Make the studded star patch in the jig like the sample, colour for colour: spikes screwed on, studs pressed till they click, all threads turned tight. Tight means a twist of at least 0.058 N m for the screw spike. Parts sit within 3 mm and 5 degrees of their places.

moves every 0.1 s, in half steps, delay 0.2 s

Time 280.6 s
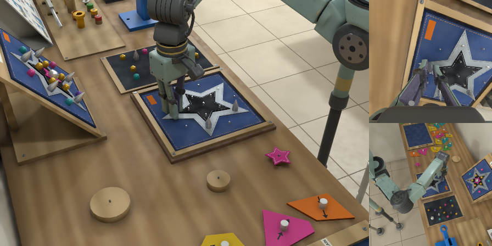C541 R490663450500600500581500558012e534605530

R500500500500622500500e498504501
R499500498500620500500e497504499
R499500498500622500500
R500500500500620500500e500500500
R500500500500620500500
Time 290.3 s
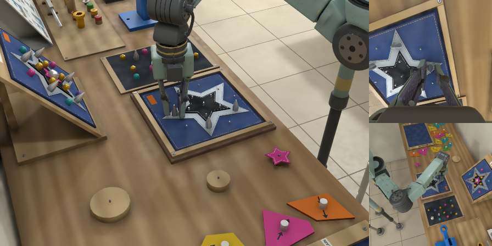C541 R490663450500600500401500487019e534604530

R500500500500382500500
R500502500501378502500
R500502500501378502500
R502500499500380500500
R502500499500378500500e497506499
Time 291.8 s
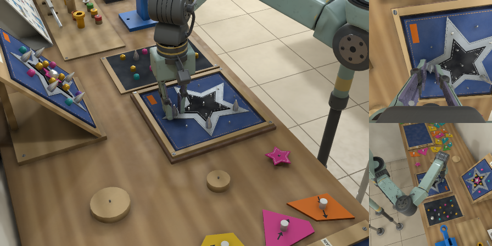C541 R491663450500600500595500532019e530617530

R500500500500382500500e500500500
R498500501500380500500e499496498
R498498501501378502500
R499500498500380500500e500496500
R500502500500378500500e502492499
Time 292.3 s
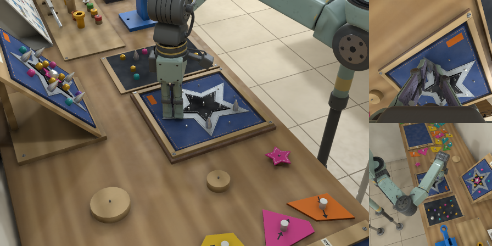C541 R490663451500600500502500600019e530616530

R500500500500388500489
R500500500500430500500
hold
R500500500500496500500
hold
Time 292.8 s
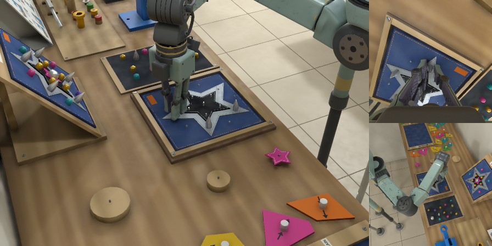C541 R490663450500600500419500559014e529619530

hold
R500500500500508500495
R500500500500550500500
R500500500500594500500
R500500500500616500500
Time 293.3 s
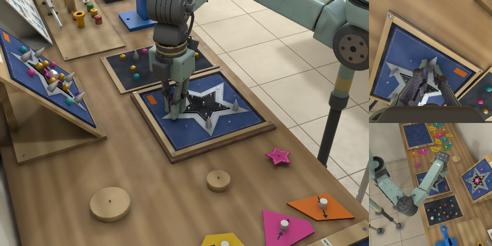C541 R490663450500600500419500559012e529619530

R500500500500620500500
R502500499500618500500e515458500
R502500499500622500500
R502500499500620500500
R500500500500618500500e510474497
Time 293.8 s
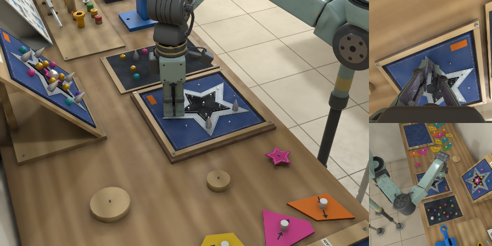C541 R490663451500600500506500600012e532610530

R500500500500620500500e502494499
R500500500500622500500e500500500
R500500500500620500500e498506501
R499500498500620500500
R499500498500620500500e498504501
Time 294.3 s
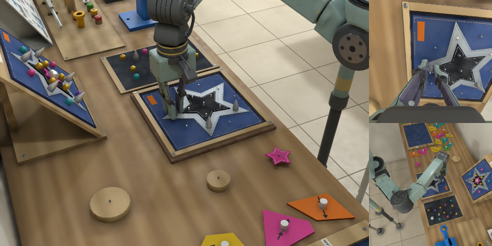C541 R491663450500600500588500548012e534605530

R500502500500622500500
R500502500500620500500e499504503
R498500501500620500500e500500500
R497500499500620500500e496510501
R498502501500620500500e500502500
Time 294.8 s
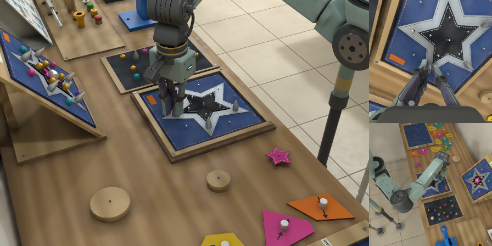C541 R491663450500600500575500434012e534605529

R500502500500622500500e500500500
R500502500500622500500e500500500
R500502500500622500500e502494499
R500502500500620500500e500500500
R500502500500620500500e501494497
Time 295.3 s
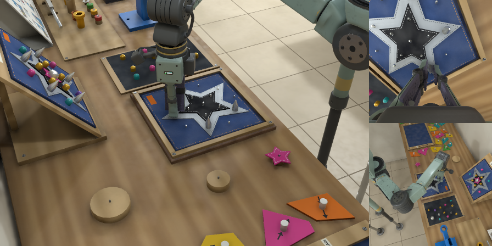C541 R490663450500600500474500403012e534605530

R500502500500618500500e498504501
R501502502500622500500e502496499
R500502500499614498500
R500502500499574498500
hold
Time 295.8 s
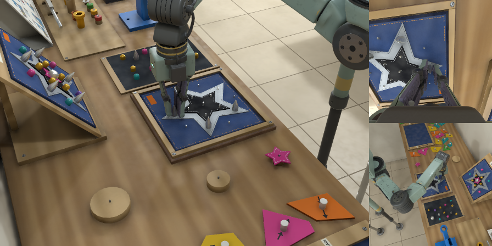C541 R490663450500600500402499480012e534604530

hold
hold
R500500500500500500510
R500500500500500500507
hold
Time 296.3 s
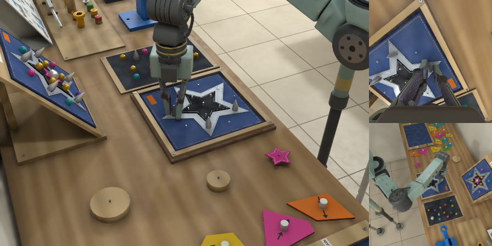C541 R490663450500600500401500512012e535601529

hold
R500500500500472500500
R500500500500426500500e489530504
R500500500500392500500
R499500498500380500500
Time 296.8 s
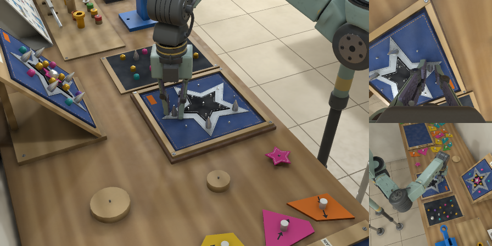C541 R490663450500600500400500497019e535602529

R500500500500378500500
R502500499501378502500
R502500499501378502500e488538502
R500500500500382500500
R500500500502380499500
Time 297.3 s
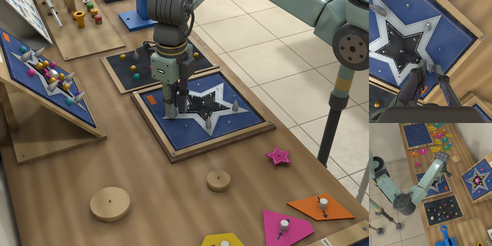C541 R490663450500600500457499410019e532612530

R500500500500378500500e500500500
R502500499500380500500
R501500502501380502500e500502500
R500502500500380500500e503494501
R500500500500378500500
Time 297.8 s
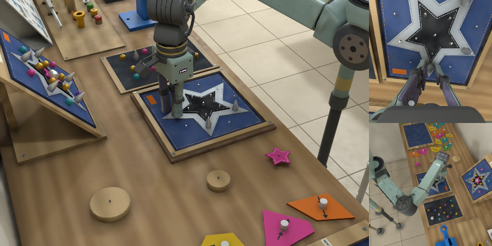C541 R491663450500600500561500421019e530617530

R500498500500378500500e501502502
R500500500500378500500e503494501
R501500502500382500500
R500500500500378500500e503494501
R498502501500378500500
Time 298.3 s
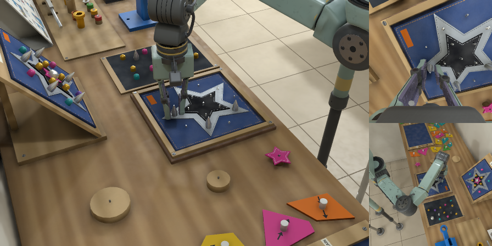C541 R491663450500600500598500520019e530616530

R498500501500382500500e498508501
R500500500500380500500e503494501
R500500500501380502500
R500500500500382500500e498506501
R500500500500380500500e502492499
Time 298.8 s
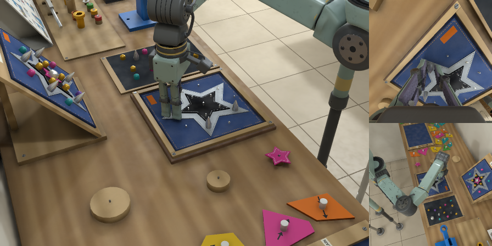C541 R490663451500600500524500597019e530616530

R498500501500380500500
R500500500500380500500
R499500498500406500489
R500500500500452500500
hold
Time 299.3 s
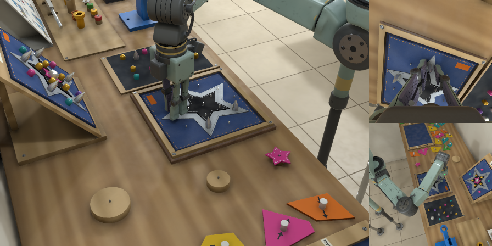C541 R490663450500600500432500573019e529619530

hold
hold
hold
R500500500500524500495e504486501
R500500500500568500500
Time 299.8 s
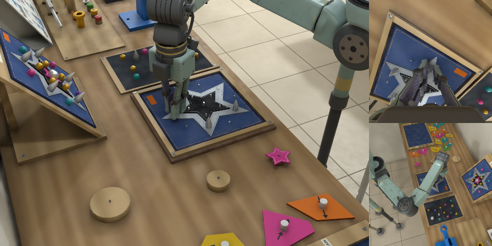C541 R490663450500600500418500557012e529620530

R500500500500598500500
R500500500500608500500
R500500500500608500500
R500500500500608500500
R502500499500610500500
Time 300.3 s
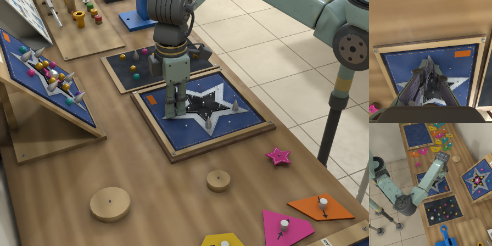C541 R490663450500600500468500595012e531615530

R500500500500612500500
R500500500500610500500
R500502500500608500500e507476496
R500502500500612500500e501492497
R500502500500610500500
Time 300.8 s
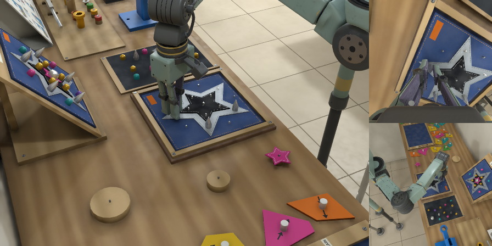C541 R490663450500600500571500570012e533607530

R500502500500610500500e500500500
R500502500500612500500e498504501
R499502498499586498500
R500500500500544500500
hold
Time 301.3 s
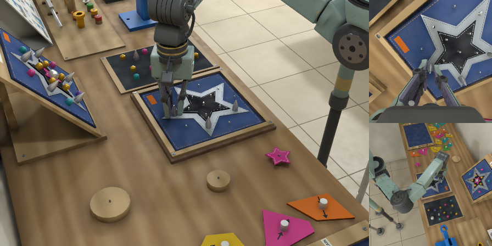C541 R491663450500600500599500486012e534605530

hold
R500500500500544500500e494514502
R500500500500588500500
R499502498500606500500e498506501
R500502500500600500500e496512501
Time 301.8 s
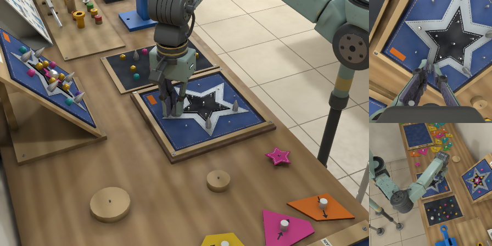C541 R491663450500600500586500449012e534605530

R500502500500562500500
hold
hold
hold
R500500500500500500510
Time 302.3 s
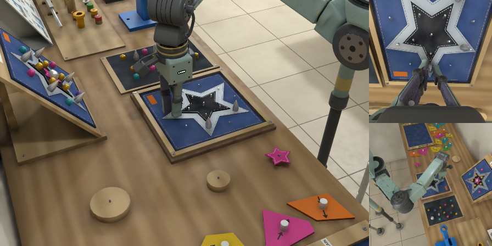C541 R491663450500600500544500410012e534605530

R500500500500500500507
hold
hold
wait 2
R500490500
R500478500
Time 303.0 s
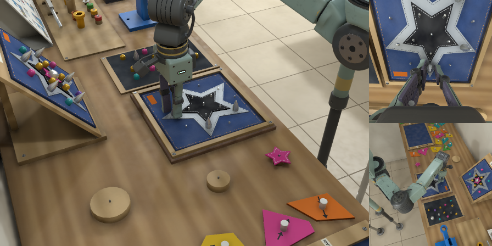C541 R491663450500600500544500410019e534605530

R498466501
R499462503500498500503
R498468515500490500500
R497478532500478500500
R495486558500458500500
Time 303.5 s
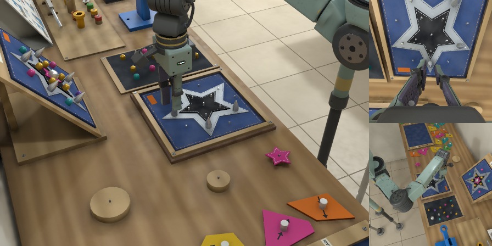C541 R490657450500600500545500411019e534602529

R492488582500438500500
R490492604500422500500
R488496619500412500500e556530558
R487500627502406499500e563518554
R488500625502408499500e556522546
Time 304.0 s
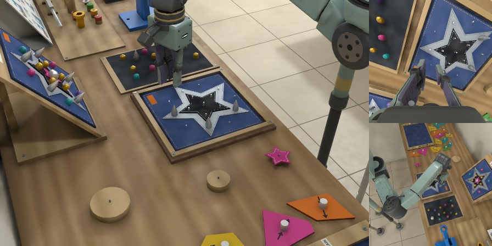C541 R489652465499600500574500433022e542608539

R489504621502408499500e558512539
R488510623502406499500e558500532
R489512614502414499500e551494524
R491516601500424500500e540508521
R493520573501444502500e527504513
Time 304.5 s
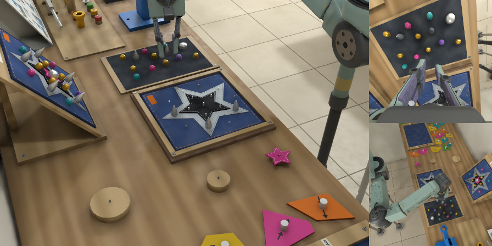C541 R486653502500600500598500520022e558612552

R494524548503462501500e521492506
R497518524503480501500e511488501
hold
R500500500500498500500
hold
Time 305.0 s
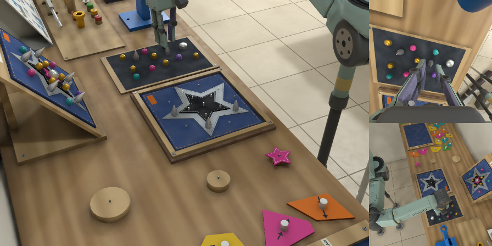C541 R484658520500600500579500561022e566612555

hold
R499516498
R499530498
R500530500
R503526501
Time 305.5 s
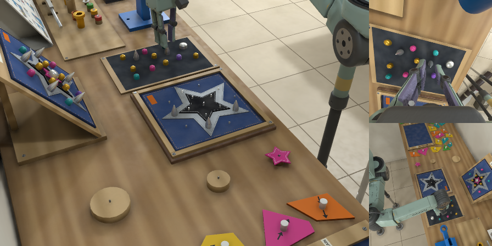C541 R484659520500600500578500562022e566613555

R502520499
R500514500
R498508501
hold
hold
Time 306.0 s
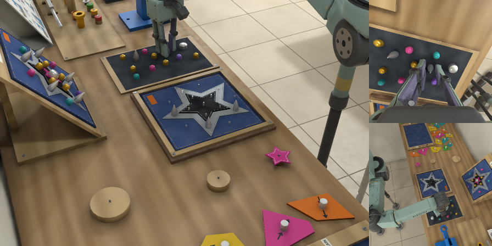C541 R484666520500600500579500562022e566616556

R500500500500500500486
hold
hold
hold
hold
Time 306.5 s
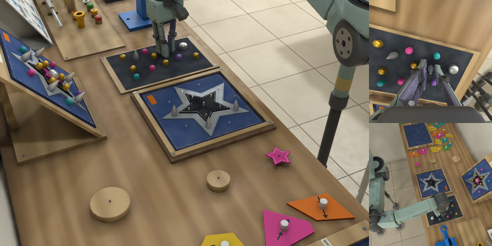C541 R484666520500600500579500562014e566616556

hold
R500500500500500500495
hold
hold
hold
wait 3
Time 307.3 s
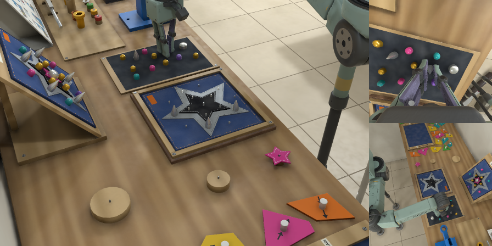C541 R484666520500600500579500562012e566616556

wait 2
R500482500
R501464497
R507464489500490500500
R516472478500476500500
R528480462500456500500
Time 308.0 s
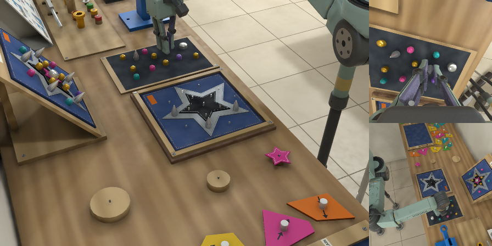C541 R484663519500600500579500562012e566614555

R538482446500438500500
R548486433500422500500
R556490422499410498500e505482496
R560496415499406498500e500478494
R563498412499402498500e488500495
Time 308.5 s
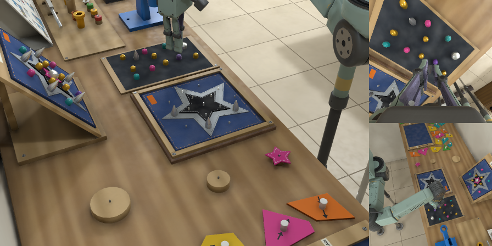C541 R491657510499600500550500587012e568613556

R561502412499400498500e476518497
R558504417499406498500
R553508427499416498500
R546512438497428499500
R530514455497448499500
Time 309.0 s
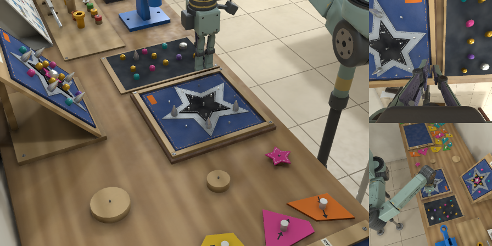C541 R508656485500600501456499590012e564613554

R520516471500468500500
R510512486500484500500
hold
R500500500
hold
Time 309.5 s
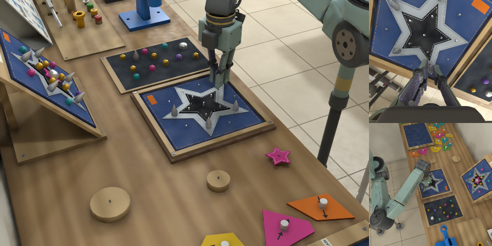C541 R516660474500600500423500564012e557618552

hold
R498508501500496500500
R498516501500492500500
R500514500500494500500
R500508500
R500506500
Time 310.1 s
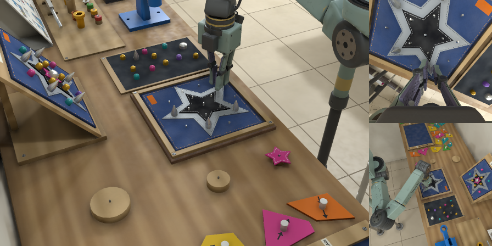C541 R516661474500600500421500561012e557620553

R500506500500508500500
R500504500500548500500e511476501
R500502500500594500500
R500502500500616500500
R500502500500618500500e524444495
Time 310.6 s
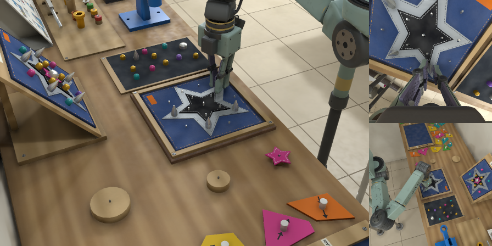C541 R516663474500600500429500571012e558619553

R502502499500620500500
R502502499500622500500
R502502499500620500500e509476495
R500502500500620500500e500500500
R500502500500622500500e498504501
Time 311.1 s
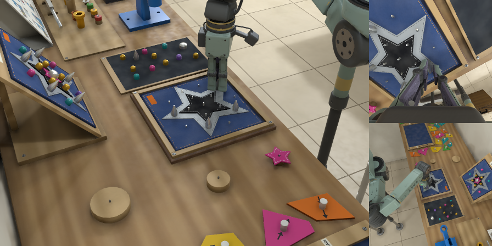C541 R516663474500600500520500598012e564604551

R500502500500622500500e496508501
R499500498500622500500e496504501
R499500498500622500500e500498500
R500500500500622500500e500502500
R500500500500620500500e504492499
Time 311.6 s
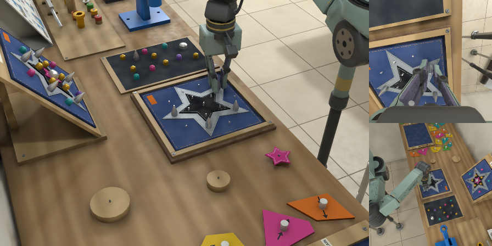C541 R516663474500600500599500515012e564605551

R500500500500618500500e500498500
R500500500500620500500e497510503
R499500498500620500500e498502501
R497500499500622500500e498502501
R498500501500620500500e502496499
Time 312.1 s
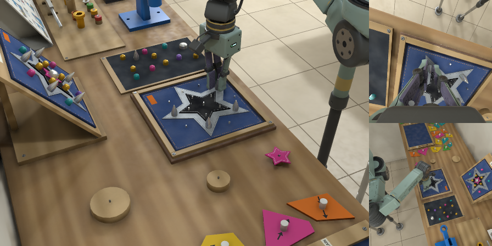C541 R517663474500600500557500418012e563605551

R498500501500622500500e500500500
R500500500500620500500e500500500
R500500500500622500500e502496499
R500500500500622500500e500500500
R500500500500622500500e504490499
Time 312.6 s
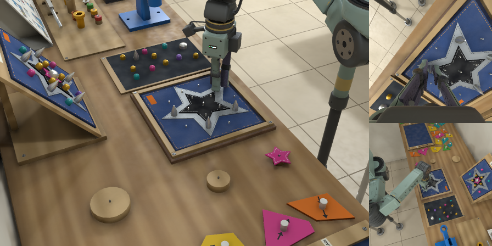C541 R516663474500600500462500408012e563604551

R500500500500622500500e507482496
R500500500500612500500e506488498
R500500500500570500500
hold
hold
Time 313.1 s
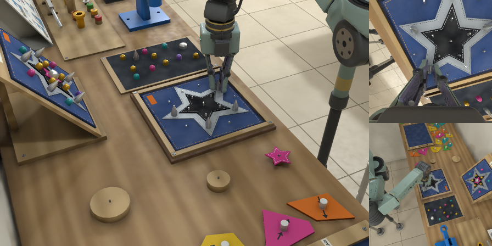C541 R516663474500600500400500502012e565602550

R500500500500500500500
R500500500500500500510
R500500500500500500507
hold
hold
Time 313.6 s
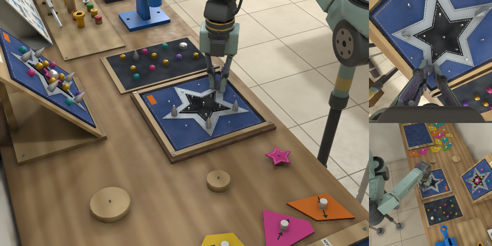C541 R516663474500600500401500515013e565601550

R500500500500492500500
R500498500500450500500
R500496500500406500500e480550510
R500496500500386500500
R500498500500380500500
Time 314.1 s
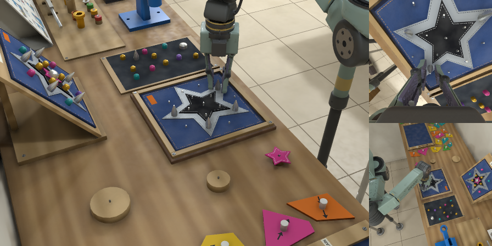C541 R516663474500600500400500500019e564603551

R499500498500380500500
R500502500500378500500e488526502
R500500500500380500500e494510500
R502500499501382502500e502496499
R502500499500378500500e498506501
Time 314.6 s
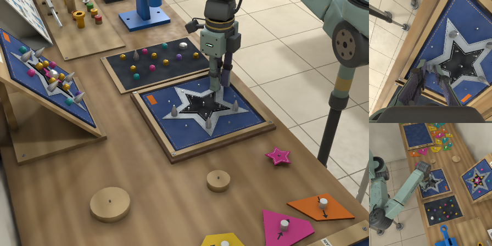C541 R516663474500600500455500411019e559616553

R502500499500380500500e500500500
R500500500500378500500e500500500
R501500502501380502500e502498499
R500500500500378500500e500500500
R500500500500382500500e497504499
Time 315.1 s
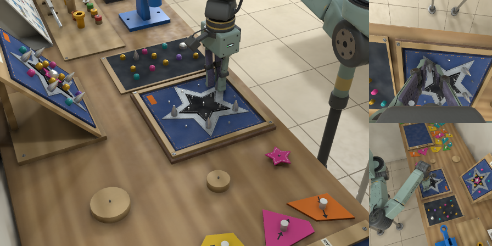C541 R516663474500600500550500413019e559616553

R500500500500382500500e502496499
R500500500500380500500e500500500
R501500502500380500500e501494497
R500500500500380500500e499508503
R500500500500380500500e500500500
